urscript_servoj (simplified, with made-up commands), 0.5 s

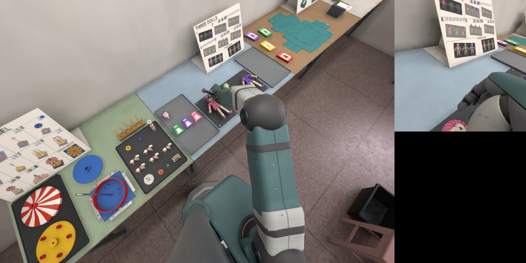R joints -61 58 83 -7 43, 377 642 874, -23 43 -87, 88 47 0, 33, tips 15 13 124, 15 80 125, 6 43 74. Torso joints 673. Base. Head 53 66. Camera -24 221 1601, 24 33 -91, 80 -60 0
servoj([-1.0645, 1.0155, 1.4542, -0.1275, 0.7480])
rq_move(166)
set_thumb([0.015, 0.013, 0.124])
set_index([0.015, 0.080, 0.125])
set_middle([0.006, 0.043, 0.074])
set_torso([0.673])
set_base([0.000, 0.000, 0.0000])
set_head([0.9297, 1.1508])

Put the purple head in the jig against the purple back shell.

servoj([-1.1163, 0.9395, 1.5262, -0.1337, 0.7650])
rq_move(167)
set_thumb([0.015, 0.014, 0.124])
set_index([0.016, 0.080, 0.125])
set_head([0.9285, 1.1503])
